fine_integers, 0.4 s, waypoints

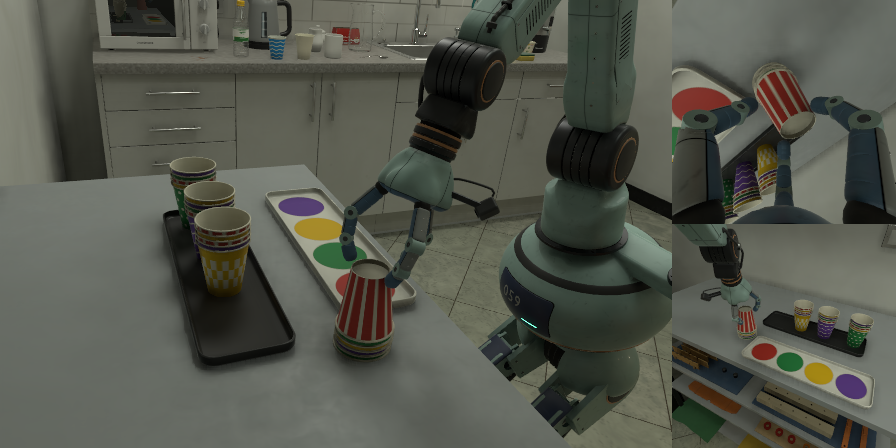R 457 158 964, 39 12 -91, 87 29 41, 67, tips 0 -42 147, 37 21 146, -36 21 147. Base. Camera 756 667 1306, -37 -82 -44, -92 38 7
45667,15806,96442,16638,23145,4816,6748,0,-4162,14662,3655,2103,14641,-3593,2065,14670,0,0,0

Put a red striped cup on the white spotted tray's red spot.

45667,15806,95242,16633,23139,4834,5505,0,-3551,14649,3113,1827,14627,-3038,1744,14610,-35,-39,0
